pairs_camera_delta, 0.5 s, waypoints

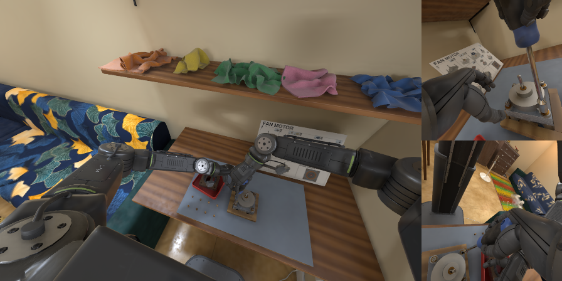R 112 178 533, 6 71 70, -88 37 -30, 21, tips 12 21 104, 20 54 106, 4 55 105, -9 36 47, -18 35 43. L 113 195 667, 42 76 50, -87 49 -1, 49, tips 13 -8 104, 20 -70 106, 5 -70 105, -8 -34 55, -18 -33 50. Base. Camera 751, 0 -70 -71

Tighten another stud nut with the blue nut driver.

R: position x=+0 y=+1 z=+3 rotation rx=+0.3 ry=+29.3 rz=+29.0 grip=-15 thumb thumb_x=+1 thumb_y=+10 thumb_z=-2 index index_x=-1 index_y=-8 index_z=-2 middle middle_x=+0 middle_y=-4 middle_z=-1 ring ring_x=+0 ring_y=+0 ring_z=+0 little little_x=+0 little_y=+0 little_z=+0 | L: position x=+0 y=+0 z=+0 grip=+1 thumb thumb_x=+0 thumb_y=+0 thumb_z=+0 index index_x=+0 index_y=+0 index_z=+0 middle middle_x=+0 middle_y=+0 middle_z=+0 ring ring_x=+0 ring_y=+0 ring_z=+0 little little_x=+0 little_y=+0 little_z=+0 | base forward=+0 left=+0 turn_left=+0.0
